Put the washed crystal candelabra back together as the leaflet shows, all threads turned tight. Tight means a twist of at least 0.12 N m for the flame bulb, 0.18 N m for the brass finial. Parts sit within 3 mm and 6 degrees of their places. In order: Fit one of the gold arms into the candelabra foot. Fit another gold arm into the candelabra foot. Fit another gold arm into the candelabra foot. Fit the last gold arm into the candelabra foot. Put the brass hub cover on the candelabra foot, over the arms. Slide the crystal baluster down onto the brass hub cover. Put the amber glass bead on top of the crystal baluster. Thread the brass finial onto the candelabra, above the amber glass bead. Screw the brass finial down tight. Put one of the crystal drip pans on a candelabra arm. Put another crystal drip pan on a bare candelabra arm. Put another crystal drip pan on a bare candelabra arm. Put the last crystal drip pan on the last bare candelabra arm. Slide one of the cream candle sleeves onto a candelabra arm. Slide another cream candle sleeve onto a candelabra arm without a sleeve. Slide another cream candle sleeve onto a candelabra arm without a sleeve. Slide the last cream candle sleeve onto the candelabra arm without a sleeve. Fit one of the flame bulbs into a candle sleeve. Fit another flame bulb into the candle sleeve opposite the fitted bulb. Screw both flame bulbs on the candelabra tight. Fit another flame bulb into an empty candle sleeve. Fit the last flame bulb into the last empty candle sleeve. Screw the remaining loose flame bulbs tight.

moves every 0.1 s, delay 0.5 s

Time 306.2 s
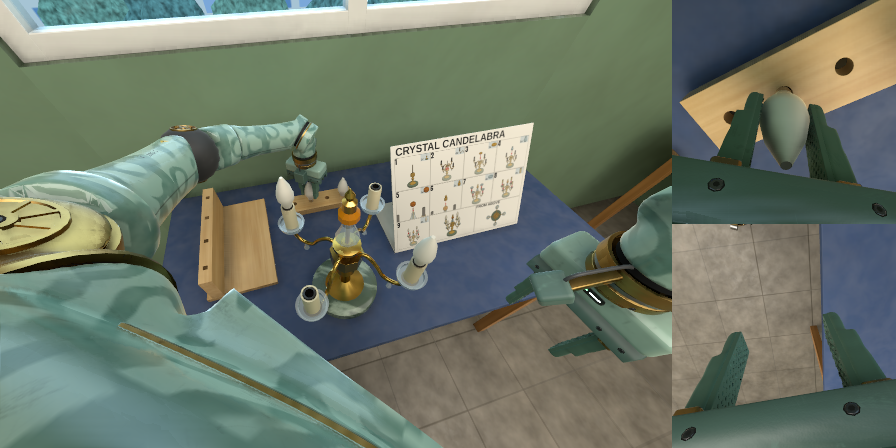C552 R569584277499600500461500592060e625533229 L478641396500600500592500460033e438561341 E534552

R510505490 L515461477499457500500
L515462477498457500500
R500500500500500500500 L516462478498456500500
L515463479499458500500
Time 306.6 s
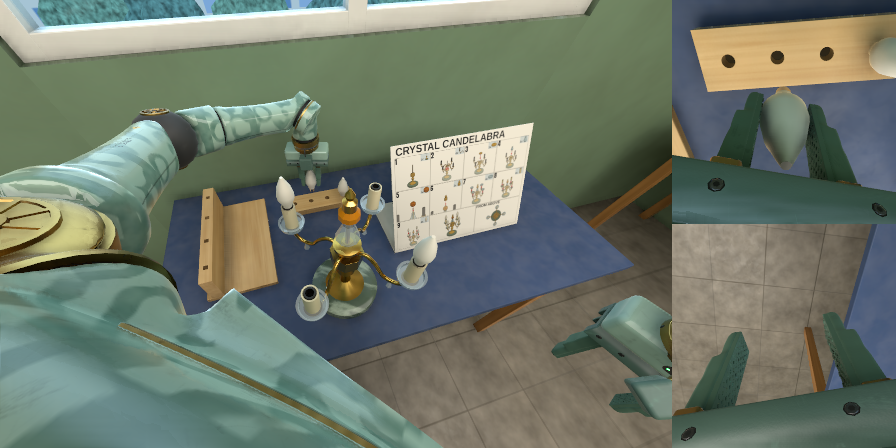C552 R585593263499600500442500581060e630536206 L482625391500600501600500505033e432555341 E534552

L512470482499467500500
L509478486499475500500
L505489493499486500500
L502496498
